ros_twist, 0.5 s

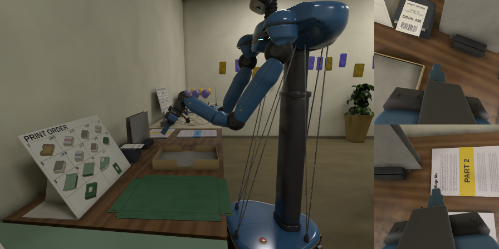R 620 -384 122, 57 0 -82, 1 -100 0, 0. L 618 -42 123, 57 0 -82, 0 -100 0, 0. Base. Camera 499 1145 395, -2 -98 -19, -100 2 -4

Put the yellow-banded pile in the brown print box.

right_twist: {linear: {x: 0.000, y: 0.000, z: 0.000}, angular: {x: 0.00, y: 0.00, z: 0.00}}
right_gripper: {position: 0.000}
left_twist: {linear: {x: 0.000, y: -0.001, z: -0.001}, angular: {x: 0.00, y: 0.00, z: 0.00}}
left_gripper: {position: 0.000}
cmd_vel: {linear: {x: 0.065, y: -0.195}, angular: {z: -0.194}}
